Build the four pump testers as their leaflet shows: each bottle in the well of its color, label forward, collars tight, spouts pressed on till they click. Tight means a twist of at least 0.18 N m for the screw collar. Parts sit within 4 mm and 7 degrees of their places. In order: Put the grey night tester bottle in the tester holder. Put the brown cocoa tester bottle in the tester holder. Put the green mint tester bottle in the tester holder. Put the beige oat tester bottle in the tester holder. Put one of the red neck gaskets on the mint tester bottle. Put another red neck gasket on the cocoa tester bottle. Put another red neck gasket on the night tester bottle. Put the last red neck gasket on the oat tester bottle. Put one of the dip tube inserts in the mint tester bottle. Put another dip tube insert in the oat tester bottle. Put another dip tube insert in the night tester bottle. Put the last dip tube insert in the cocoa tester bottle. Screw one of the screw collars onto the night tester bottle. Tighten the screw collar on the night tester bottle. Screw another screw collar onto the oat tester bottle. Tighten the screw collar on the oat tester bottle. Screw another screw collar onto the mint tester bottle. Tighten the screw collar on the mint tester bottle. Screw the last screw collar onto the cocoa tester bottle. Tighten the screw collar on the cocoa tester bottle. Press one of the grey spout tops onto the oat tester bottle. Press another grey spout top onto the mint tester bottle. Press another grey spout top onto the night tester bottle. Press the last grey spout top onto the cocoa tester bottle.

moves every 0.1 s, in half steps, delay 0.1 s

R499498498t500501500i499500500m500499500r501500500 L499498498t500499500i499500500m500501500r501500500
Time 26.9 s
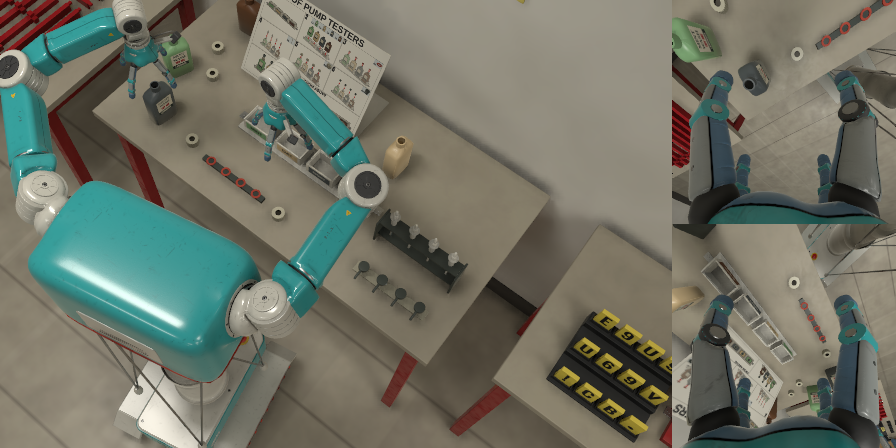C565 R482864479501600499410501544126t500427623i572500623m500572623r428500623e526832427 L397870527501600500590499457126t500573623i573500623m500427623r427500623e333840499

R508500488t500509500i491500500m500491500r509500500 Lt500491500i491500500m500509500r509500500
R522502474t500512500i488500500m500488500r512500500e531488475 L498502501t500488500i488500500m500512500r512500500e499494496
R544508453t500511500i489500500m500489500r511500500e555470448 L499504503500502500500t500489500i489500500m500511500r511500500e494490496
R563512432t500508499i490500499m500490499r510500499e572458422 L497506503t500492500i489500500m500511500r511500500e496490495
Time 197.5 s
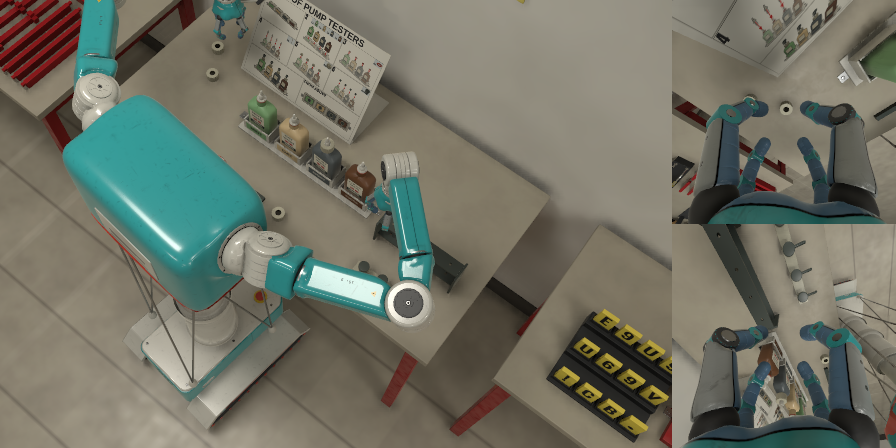C565 R545877435500600500403500525050t500468623i532500623m500532623r468500623e549833363 L441895587500600500584500446051t500532624i531500623m500468623r468500623e371838566

L454590557500422500500
L464606544502424499500
L475614529503430501500
L480608521503440501500
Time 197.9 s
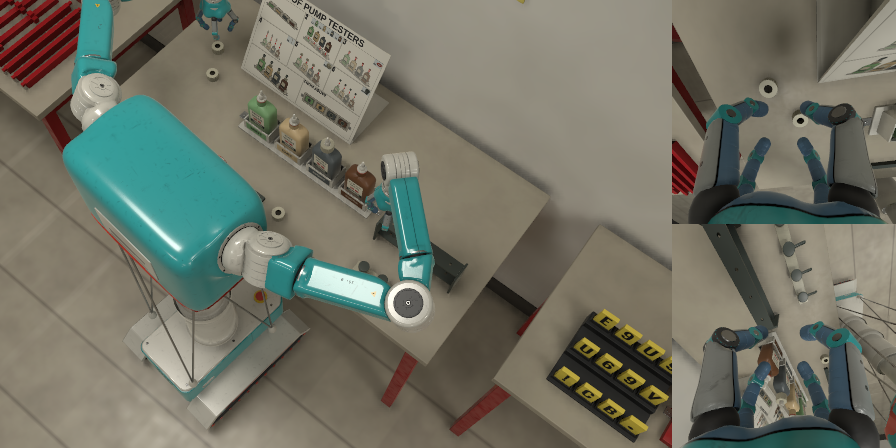C565 R545877435500600500403500525050t500468623i532500623m500532623r468500623e549833363 L431914600500600500600500503051t500532624i531500623m500468623r468500623e368846566

L487586511502456499500e514538499
L492558507502472499500
L497528503
L498508501500498500500
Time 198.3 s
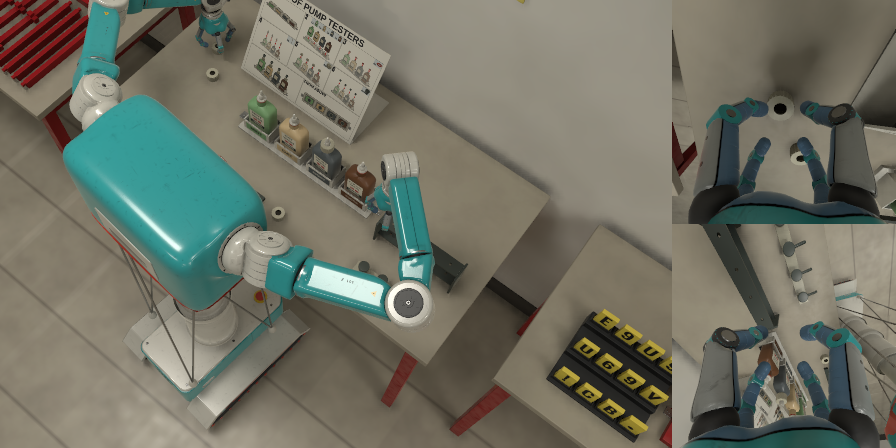C565 R545877435500600500403500525050t500468623i532500623m500532623r468500623e549833363 L428934603500600500593500538051t500532624i531500623m500468623r468500623e371856565

hold
L499498498
hold
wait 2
L498502505
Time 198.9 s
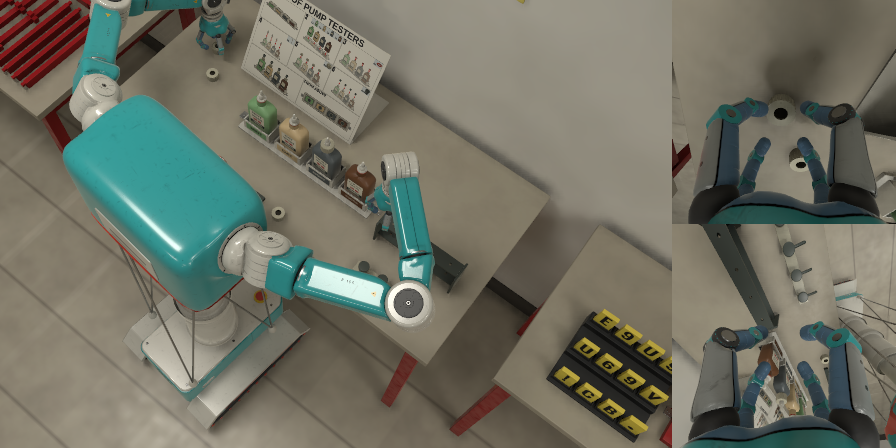C565 R546877435500600500403500525050t500468623i532500623m500532623r468500623e549833363 L428935603500600500593500538051t500532624i531500623m500468623r468500623e371856565

L497510510
L499518509
L500522504
L498520501
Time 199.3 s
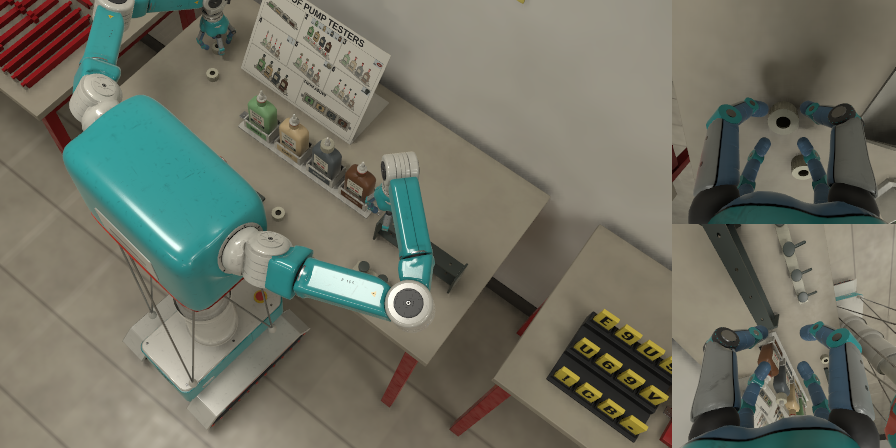C565 R546877435500600500403500525050t500468623i532500623m500532623r468500623e549833363 L428939605500600500593500538051t500532624i531500623m500468623r468500623e373859565

L499518498
hold
hold
hold
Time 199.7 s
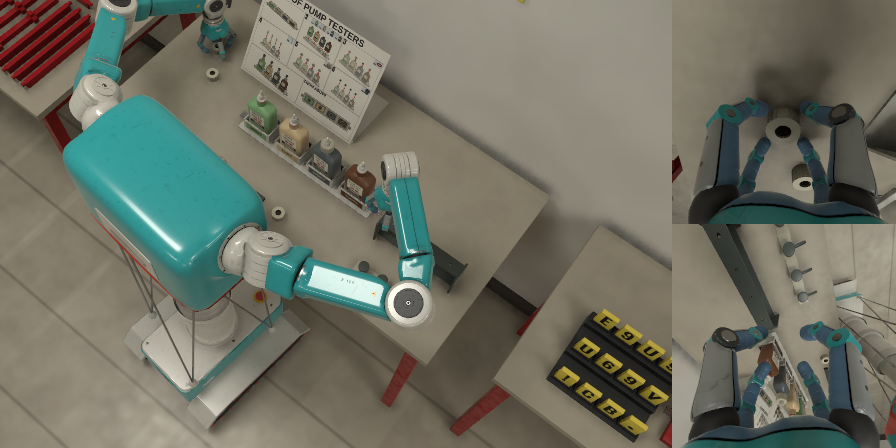C565 R546877435500600500403500525050t500468623i532500623m500532623r468500623e549833363 L428941605500600500593500538051t500532624i531500623m500468623r468500623e374860565

Lt500494499i496500500m500504500r505500500
Li495500500
Lt500494500m500505500r505500500
Lt500495500i495500500m500505500r506500500
Lt500495500i495500500m500505500r505500500
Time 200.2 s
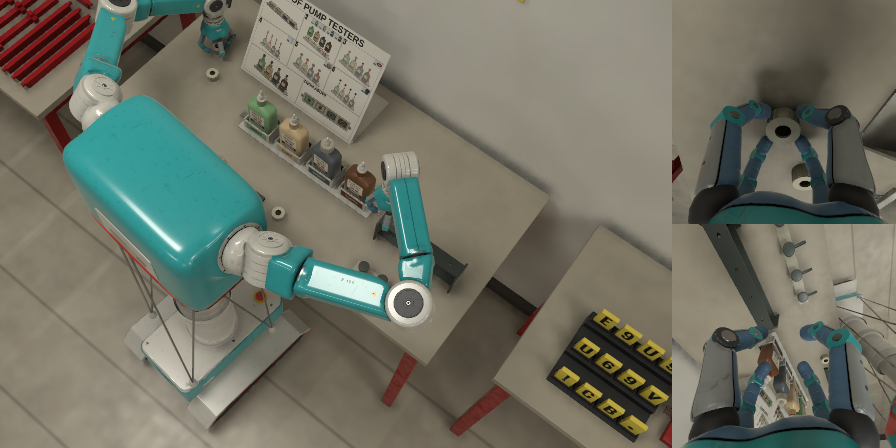C565 R546877435500600500403500525050t500468623i532500623m500532623r468500623e549833363 L428941605500600500593500538041t500526623i527500623m500472623r473500623e374860565

L497498499t500495500i495500500m500505500r505500500
Lt500495500i495500500m500505500r506500500
Lt500497500i495500500m500505500r506500500
Lt500497498i496500498m500504498r505500498
Lt500493497i489500496m500510496r511500495
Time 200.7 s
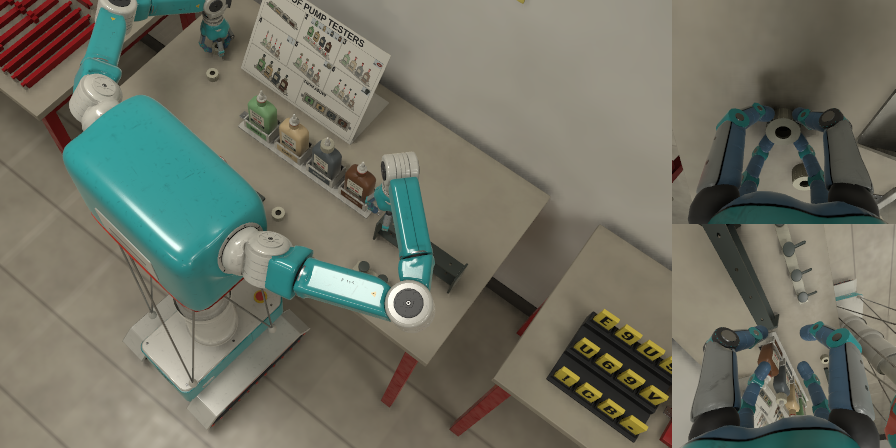C565 R546877435500600500403500525050t500468623i532500623m500532623r468500623e549833363 L428941605500600500593500538032t500522624i523500624m500476624r478500624e374860565

Lt500488494i484500492m500516492r516500491
Li483500492m500516493r517500492
L499494498r516500492
L501484497
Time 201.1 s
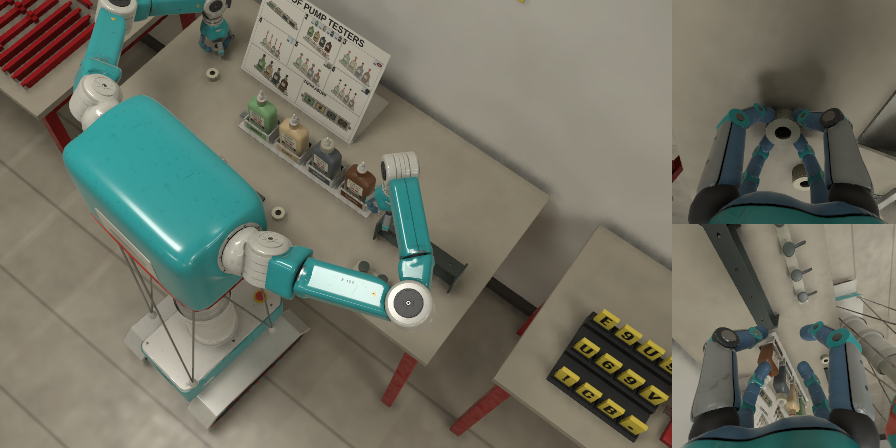C565 R546877435500600500403500525050t500468623i532500623m500532623r468500623e549833363 L428941605500600500593500538029t500520623i522500623m500477623r479500623e374860565

L501470497500498500500
L504446494500492500500
L507424486500484500500
L515406477500474500500
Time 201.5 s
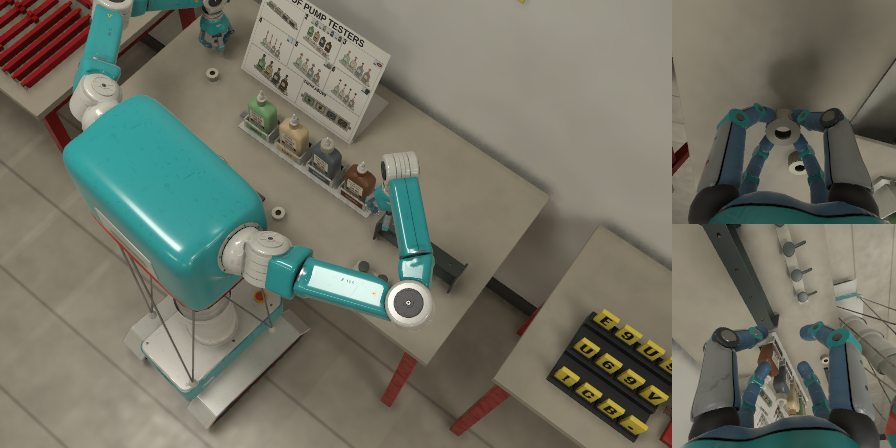C565 R546877435500600500403500525050t500468623i532500623m500532623r468500623e549833363 L429931604500600500590500543029t500520623i522500623m500477623r479500623e371854565

L522394468500466500500
L532396451500460500500
L543410434500456500500
L553432421500452500500
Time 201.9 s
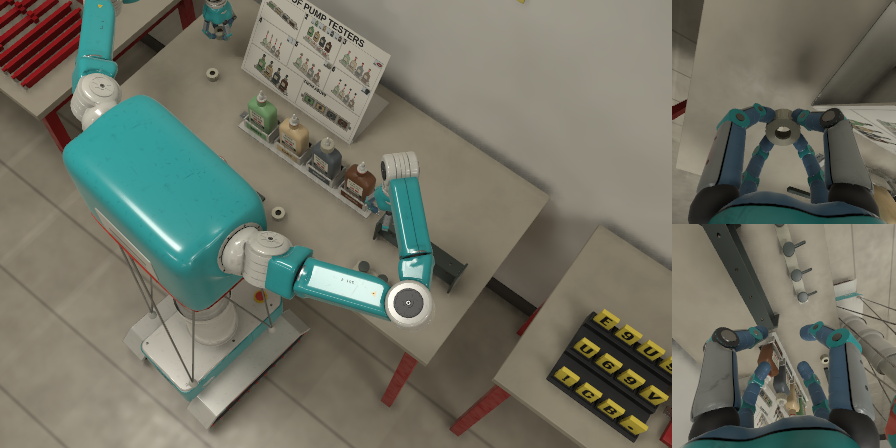C565 R545877435500600500403500525050t500468623i532500623m500532623r468500623e549833363 L434912596500600501577500564029t500520623i522500623m500477623r479500623e369846566

L562446411500448500500
L564454406498446501500
L564456406498444501500e545480499
L564460406500444500500e555478498
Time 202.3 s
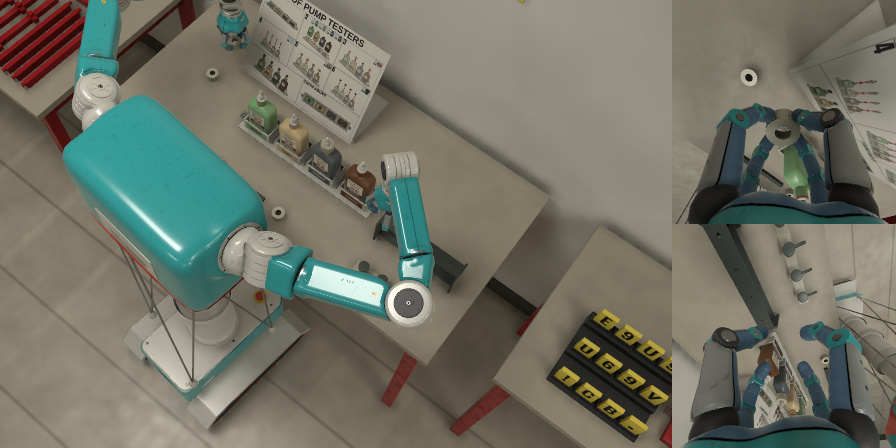C565 R546877435500600500403500525050t500468623i532500623m500532623r468500623e549833363 L448901577500600500548500588029t500520623i522500623m500477623r479500623e374841566

L565462403500444500500
L565462403500444500500
L566462405500444500500
L565468403500446500500
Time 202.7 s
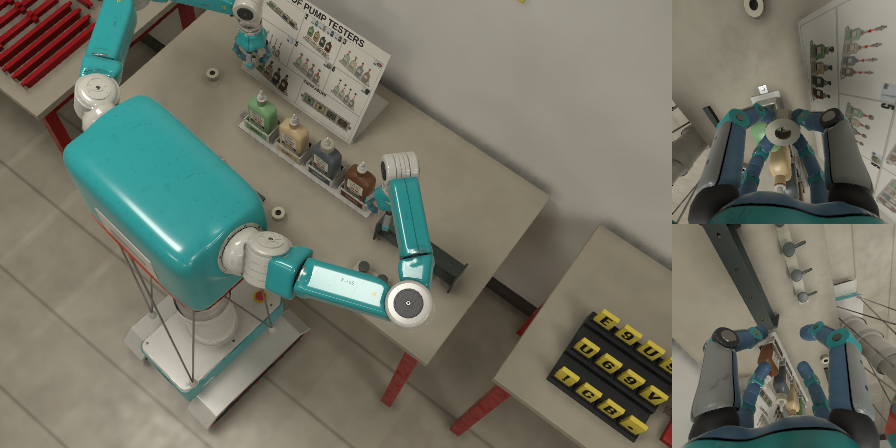C565 R545877435500600500403500525050t500468623i532500623m500532623r468500623e549833363 L463892554500600500503500600029t500520623i522500623m500477623r479500623e392836564

L567474403499448498500
L567476403499450498500
L567478403500454500500
L564482406500460500500
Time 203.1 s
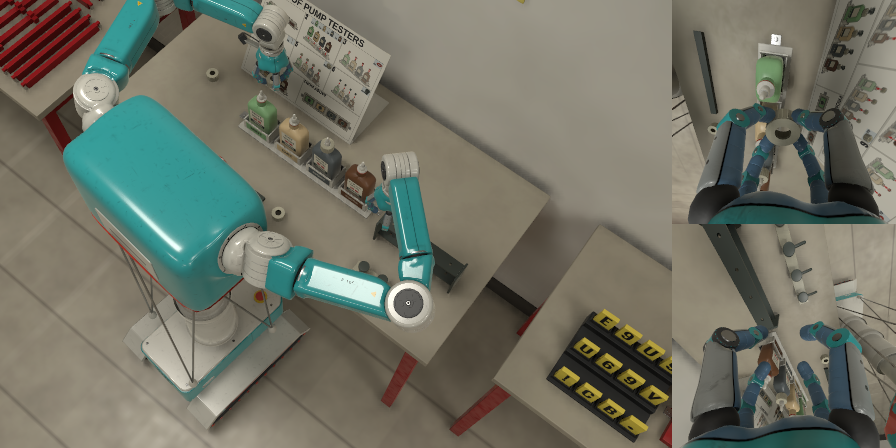C565 R546877435500600500403500525050t500468623i532500623m500532623r468500623e549833363 L478887533500600500468500595029t500520623i522500623m500477623r479500623e410833558

L560484412500466500500
L545490433499476498500
L529496454499486498500
L515500477500492500500
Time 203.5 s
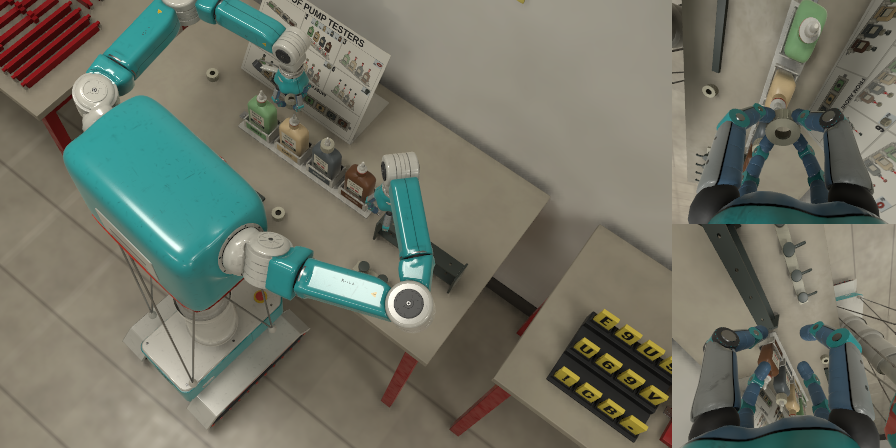C565 R546877435500600500403500525050t500468623i532500623m500532623r468500623e549833363 L487886518500600500451500587029t500520623i522500623m500477623r479500623e421832551

hold
L499498498
hold
hold
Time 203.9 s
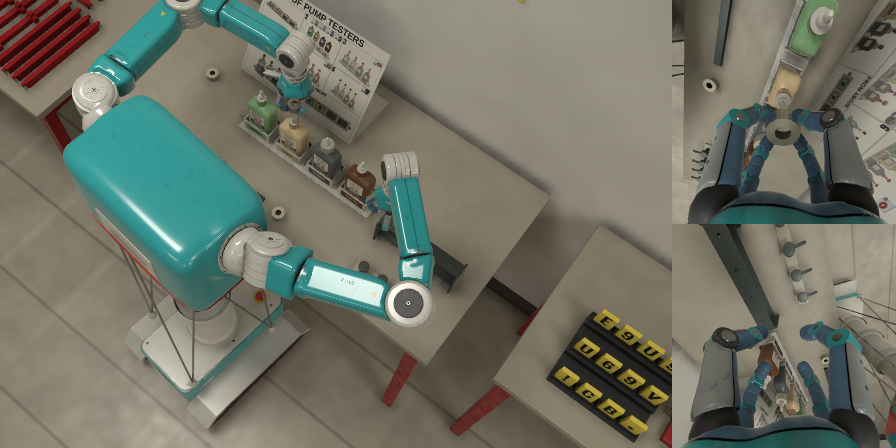C565 R546877435500600500403500525050t500468623i532500623m500532623r468500623e549833363 L489886516500600500449500586029t500520623i522500623m500477623r479500623e424832549

hold
L497514499t500487494i480500490m501519491r519500491
L497534499i479500489m501520490r520500490
L497548497502500499500t500486493m501520490
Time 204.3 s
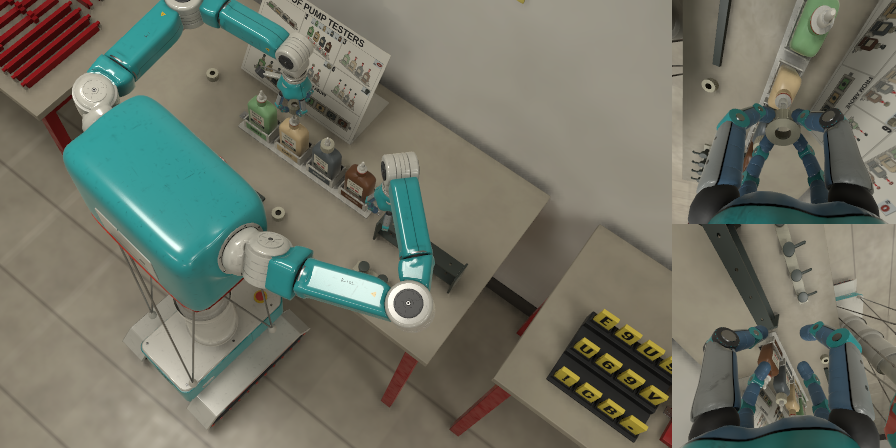C565 R545877435500600500403500525050t500468623i532500623m500532623r468500623e549833363 L489890517500600500449500586029t500520623i522500623m500478622r479500623e424834550

L497552499m501520491
L499546498m501520491
L499538498499504498500
L499522498499522498500
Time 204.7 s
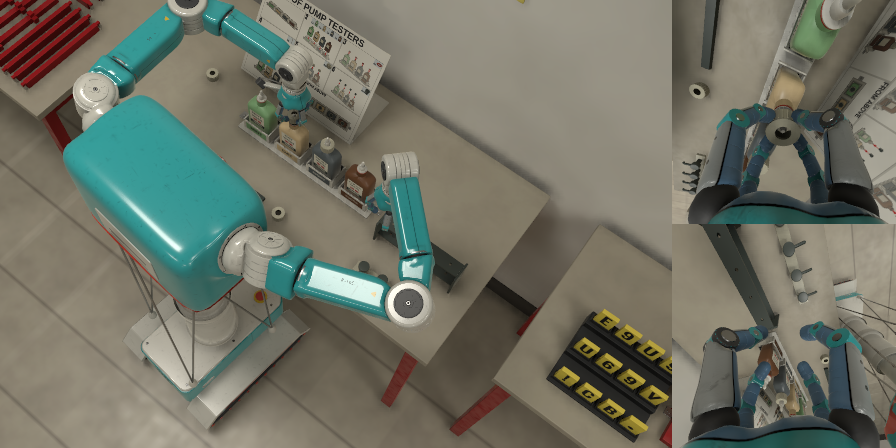C565 R546877435500600500403500525050t500468623i532500623m500532623r468500623e549833363 L489900516500600500450500587029t500520622i522500623m500478622r479500623e424840550

L497512499500544500500
L499508498500564500500
L500508500500578500500
L500510500500590500500
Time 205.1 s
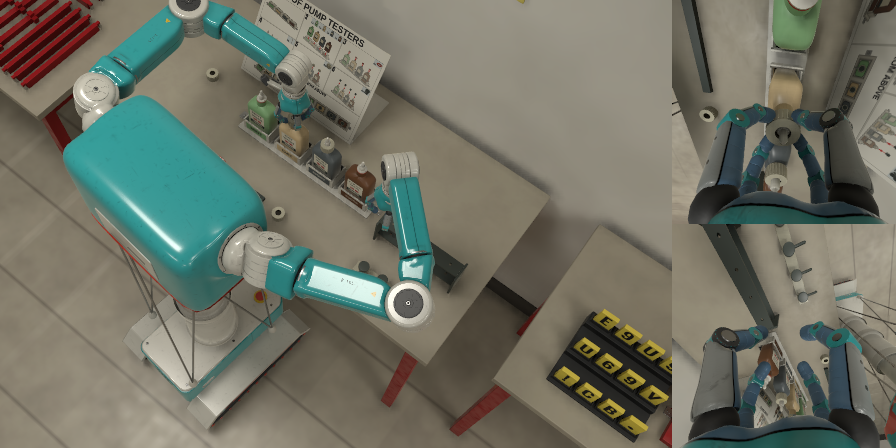C565 R546877435500600500403500525050t500468623i532500623m500532623r468500623e549833363 L489903516501600500491500600029t500520622i522500622m500478622r479500623e424842550

L499510498500598500500
L499510498501608502500
L499508498501616502500
L499506498500618500500
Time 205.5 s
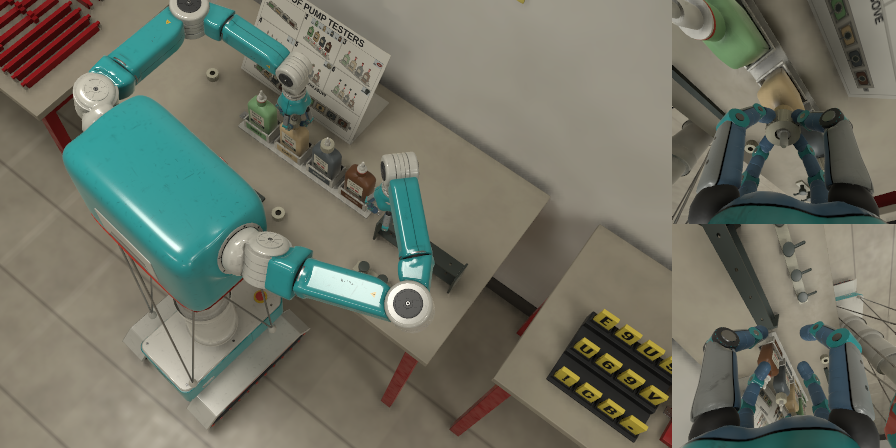C565 R545877435500600500403500525050t500468623i532500623m500532623r468500623e549833363 L489904516500600501556499583029t500520622i521500622m500478622r479500623e425842550

L499498498500618500500
L499498498500620500500
L499498498500622500500
L499498498500620500500
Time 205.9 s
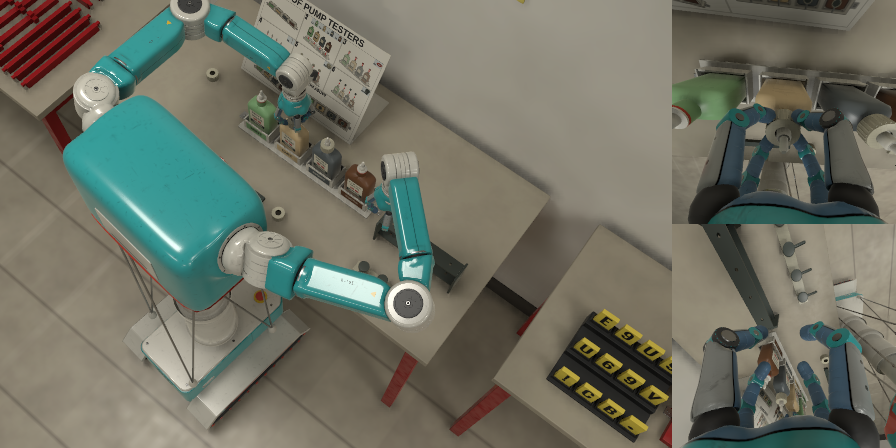C565 R545877435500600500403500525050t500468623i532500623m500532623r468500623e549833363 L489905516501600501600499499029t500520622i521500622m500478622r479500623e425843550

L499498498500620500500
L499498498500620500500
L497498499500620500500
L497498499500620500500
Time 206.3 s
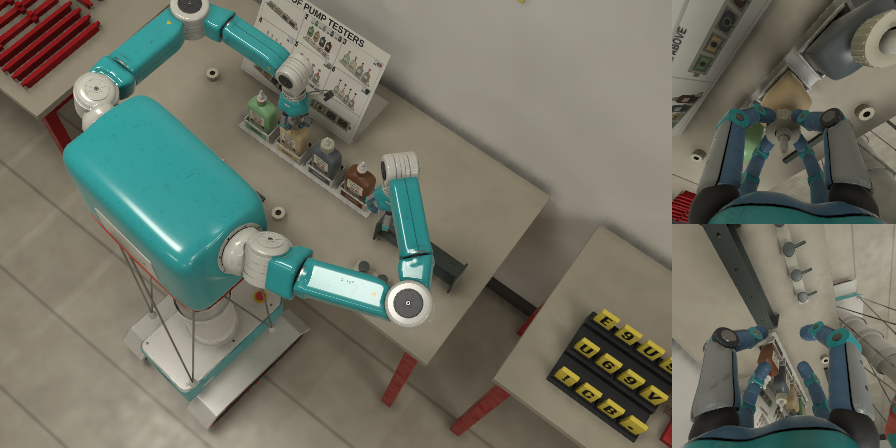C565 R545877435500600500403500525050t500468623i532500623m500532623r468500623e549833363 L489905516501600501562500422029t500520622i521500622m500478622r479500623e424843550

L499498498500618500500
L499498498500620500500t500487494i480500491m501520490
L499498498501620502500
L497498499501620502500
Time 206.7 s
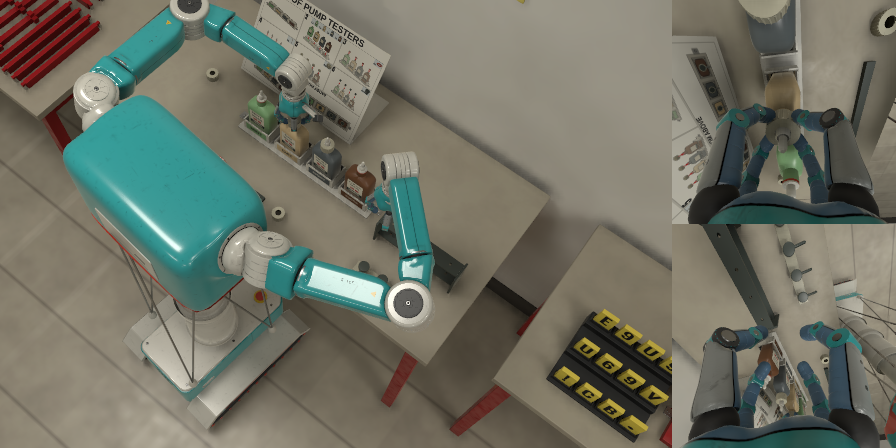C565 R545877435500600500403500525050t500468623i532500623m500532623r468500623e549833363 L489905516501600501479501402029t500520622i522500622m500478622r479500623e424843550

L497498499498620501500
L498498501498620501500
L500498500500620500500
L499498498500620500500
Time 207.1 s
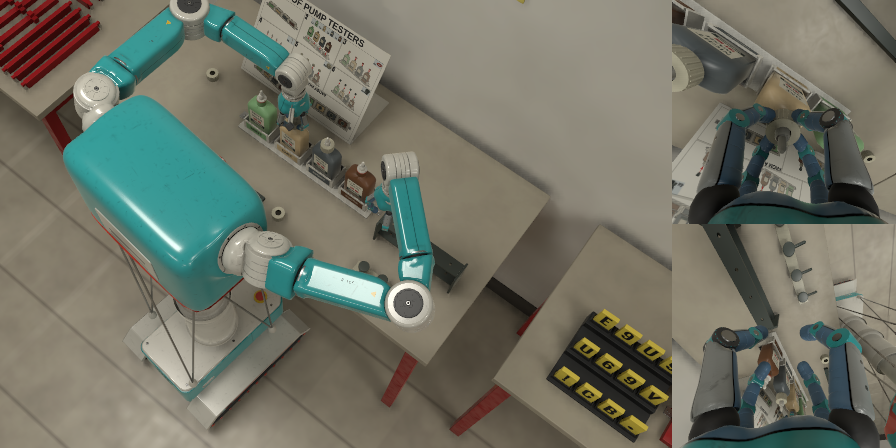C565 R545877435500600500403500525050t500468623i532500623m500532623r468500623e549833363 L489905516501600500411501454029t500520622i522500623m500478622r479500623e424844550

L499498498500616500500
L498498501500600500500
L498498501500578500500
L499498498501546502500
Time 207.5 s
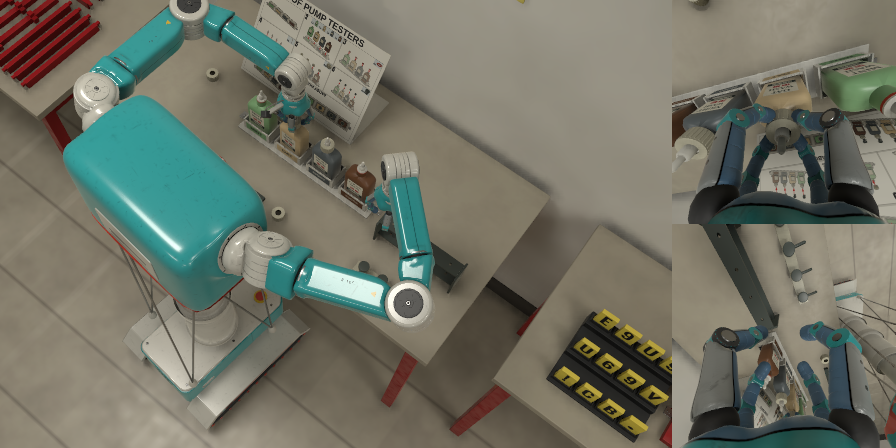C565 R546877435500600500403500525050t500468623i532500623m500532623r468500623e549833363 L488905516501600500403501525029t500520622i522500623m500478622r479500623e424844550

hold
L499498498500502500500i480500490m501520491
Lm501520491
Lt500490496i484500493m501515494r516500493
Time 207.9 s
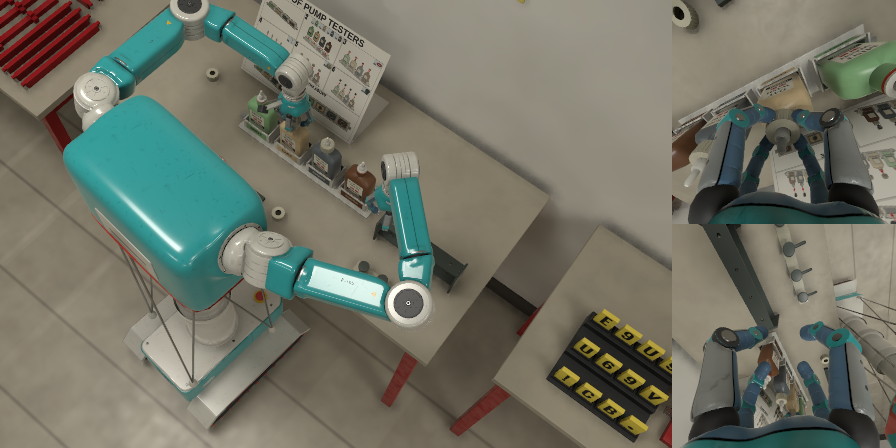C565 R546877435500600500403500525050t500468623i532500623m500532623r468500623e549833363 L488905516500600500405500532029t500520622i522500623m500478622r479500623e424844550

L499496498500498500500t500497499i494500498m500505498r506500498
L501496497500492500500t500501500i501500500m500499500r499500500
L501496497500482500500t500502500i502500500m500498500r498500500
L499496498500468500500t500503500i503500500m500497500r497500500
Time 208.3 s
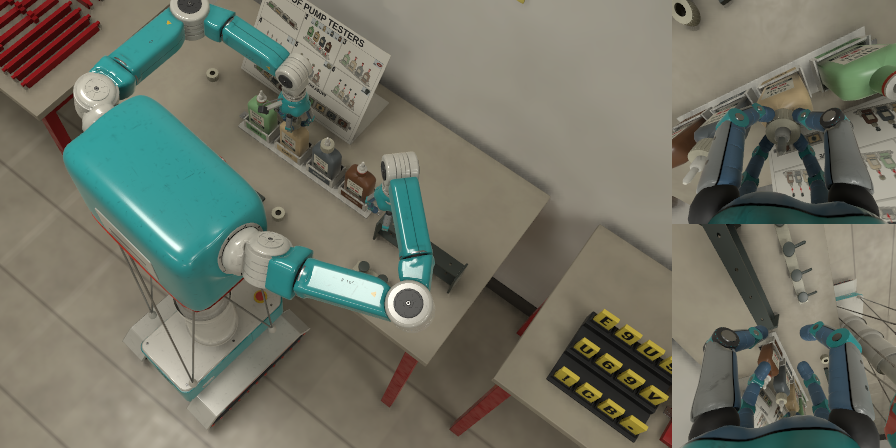C565 R546877435500600500403500525050t500468623i532500623m500532623r468500623e549833363 L489905516500600500403500526033t500522623i524500623m500476623r477500623e424844550

L499496498500444500500t500504500i504500500m500496500r496500500
L498498501500420500500t500506500i505500500m500495500r494500500
L498498501502404499500m500497500
L498498501502392499500r497500500
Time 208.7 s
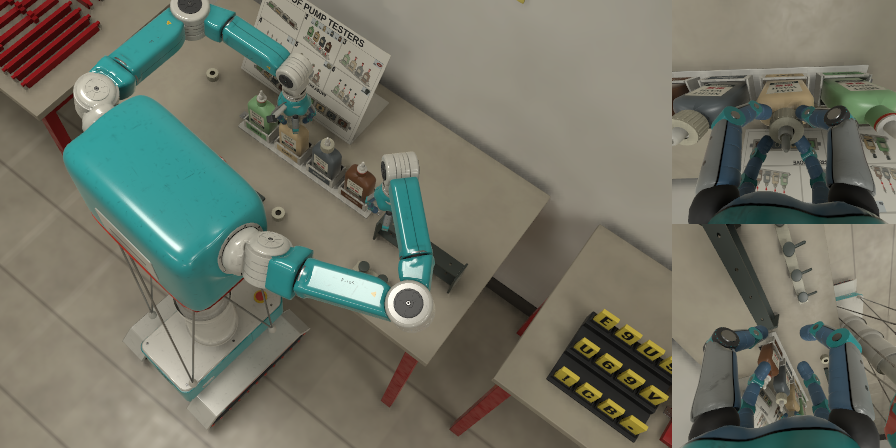C565 R546877435500600500403500525050t500468623i532500623m500532623r468500623e549833363 L489905516500600500402500482042t500527623i527500623m500472623r473500623e424844550

L499496498501388497500
L499496498499388498500
L499498498499388498500
L499498498500388500500
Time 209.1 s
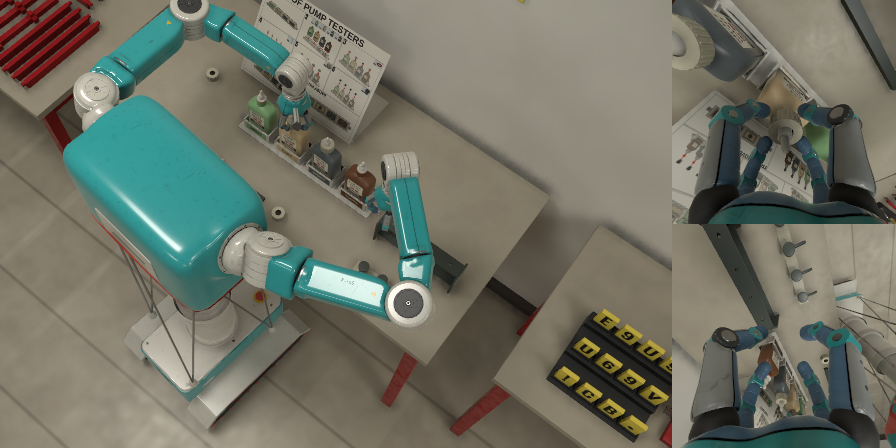C565 R546877435500600500403500525050t500468623i532500623m500532623r468500623e549833363 L489905516500600500446500416044t500529623i529500623m500471623r471500623e424844550

L499498498500386500500
L497496499502386499500e500492500
L497496499502386499500
L499498498499388498500
